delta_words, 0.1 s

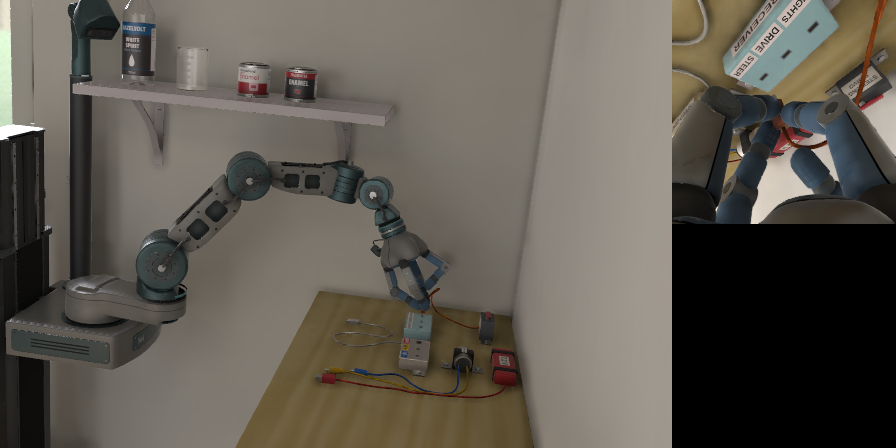R 247 586 1638, 48 86 -18, 85 -51 -14, 20, tips 0 -18 158, 10 0 157, 0 21 124, -18 0 162. Base. Camera 678, 2 25 97, 100 -9 0

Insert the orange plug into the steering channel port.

R left 1 down 9 away 1 tipnear 4 tipright 3t500500499i486500492m500500500r513500495 B500500500
